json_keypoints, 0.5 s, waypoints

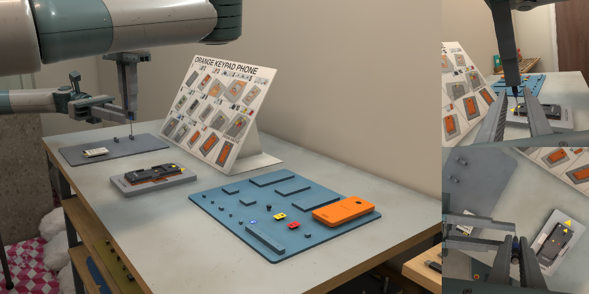R 564 -108 169, 0 0 -100, -9 -100 0, 13. L 566 -93 137, -8 -100 -5, -100 8 0, 28. Base. Camera -183 -810 402, 82 47 -33, 50 -87 0
{"right": {"points": [564.7, -107.9, 288.7, 565.7, -91.6, 168.7, 562.9, -124.2, 168.7]}, "left": {"points": [576.0, 26.6, 142.5, 542.0, -90.8, 136.6, 589.8, -94.8, 136.5]}, "base": [0.0, 0.0, 0.000]}

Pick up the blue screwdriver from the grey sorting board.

{"right": {"points": [564.5, -107.3, 288.9, 565.0, -97.3, 168.9, 563.2, -117.3, 168.9]}, "left": {"points": [578.2, 60.9, 144.0, 544.1, -56.4, 138.3, 591.9, -60.5, 138.3]}}
